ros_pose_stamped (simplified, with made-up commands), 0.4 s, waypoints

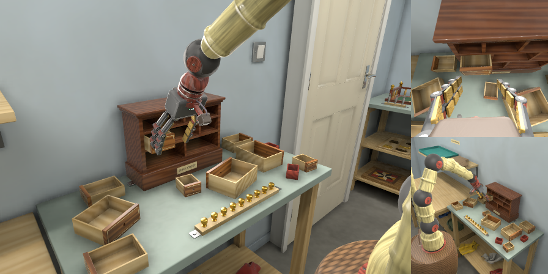R 567 279 175, 48 14 -86, 30 -96 1, 89. Base. Camera -142 471 462, 86 -36 -35, -39 -92 0
pose: {position: {x: 0.5666, y: 0.2788, z: 0.1749}, orientation: {x: -0.954, y: -0.145, z: -0.258, w: 0.036}}
gripper: {position: 0.0892}
base: {forward: 0.0000, left: 0.0000, turn_left: 0.000}

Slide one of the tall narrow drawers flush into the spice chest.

pose: {position: {x: 0.5914, y: 0.2665, z: 0.1732}, orientation: {x: -0.955, y: -0.145, z: -0.257, w: 0.036}}
